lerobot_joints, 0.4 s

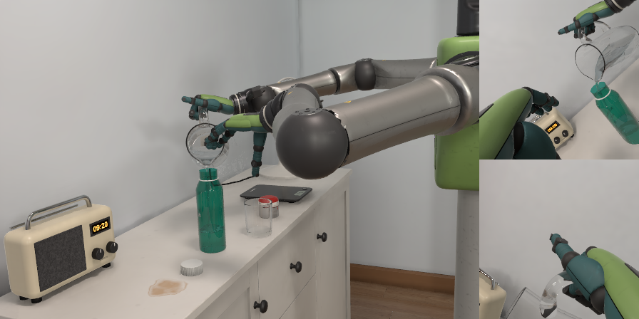R joints 91 34 -99 80 0 -9 114, 747 -32 315, 44 59 -67, 72 20 66, 0, tips 65 96 79, 22 39 61, 5 43 55, -12 42 52, -29 44 60. L joints 75 61 -78 135 26 -64 71, 522 152 276, 44 -11 -89, -86 22 -46, 96, tips 15 12 123, 21 -106 124, 4 -106 125, -13 -107 122, -28 -104 102. Camera 18 1201 499, 42 -89 -19, -91 -42 -5
{"right_j1.pos": 90.9, "right_j2.pos": 33.6, "right_j3.pos": -99.3, "right_j4.pos": 80.2, "right_j5.pos": -0.2, "right_j6.pos": -9.4, "right_j7.pos": 113.8, "right_grip.pos": 0, "right_thumb_x.pos": 64.7, "right_thumb_y.pos": 96.0, "right_thumb_z.pos": 79.2, "right_index_x.pos": 21.7, "right_index_y.pos": 38.8, "right_index_z.pos": 60.6, "right_middle_x.pos": 5.2, "right_middle_y.pos": 43.1, "right_middle_z.pos": 54.7, "right_ring_x.pos": -12.2, "right_ring_y.pos": 41.7, "right_ring_z.pos": 52.0, "right_little_x.pos": -28.6, "right_little_y.pos": 44.4, "right_little_z.pos": 60.1, "left_j1.pos": 75.4, "left_j2.pos": 60.9, "left_j3.pos": -77.7, "left_j4.pos": 134.7, "left_j5.pos": 26.1, "left_j6.pos": -64.0, "left_j7.pos": 70.5, "left_grip.pos": 100, "left_thumb_x.pos": 15.0, "left_thumb_y.pos": 12.0, "left_thumb_z.pos": 123.1, "left_index_x.pos": 21.1, "left_index_y.pos": -105.7, "left_index_z.pos": 124.2, "left_middle_x.pos": 4.0, "left_middle_y.pos": -106.2, "left_middle_z.pos": 125.3, "left_ring_x.pos": -12.5, "left_ring_y.pos": -106.9, "left_ring_z.pos": 121.6, "left_little_x.pos": -28.2, "left_little_y.pos": -104.4, "left_little_z.pos": 102.2}

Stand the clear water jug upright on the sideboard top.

{"right_j1.pos": 94.4, "right_j2.pos": 33.2, "right_j3.pos": -103.4, "right_j4.pos": 81.0, "right_j5.pos": 1.7, "right_j6.pos": -10.2, "right_j7.pos": 113.4, "right_grip.pos": 0, "right_thumb_x.pos": 64.6, "right_thumb_y.pos": 95.8, "right_thumb_z.pos": 79.6, "right_index_x.pos": 22.2, "right_index_y.pos": 40.9, "right_index_z.pos": 57.6, "right_middle_x.pos": 5.2, "right_middle_y.pos": 45.8, "right_middle_z.pos": 52.8, "right_ring_x.pos": -12.4, "right_ring_y.pos": 44.5, "right_ring_z.pos": 49.3, "right_little_x.pos": -29.1, "right_little_y.pos": 46.0, "right_little_z.pos": 59.2, "left_j1.pos": 75.4, "left_j2.pos": 61.0, "left_j3.pos": -77.7, "left_j4.pos": 134.8, "left_j5.pos": 26.1, "left_j6.pos": -64.0, "left_j7.pos": 70.6, "left_grip.pos": 100, "left_thumb_x.pos": 15.0, "left_thumb_y.pos": 11.9, "left_thumb_z.pos": 123.1, "left_index_x.pos": 21.1, "left_index_y.pos": -105.6, "left_index_z.pos": 124.2, "left_middle_x.pos": 4.0, "left_middle_y.pos": -106.2, "left_middle_z.pos": 125.3, "left_ring_x.pos": -12.6, "left_ring_y.pos": -106.9, "left_ring_z.pos": 121.5, "left_little_x.pos": -28.2, "left_little_y.pos": -104.3, "left_little_z.pos": 102.2}
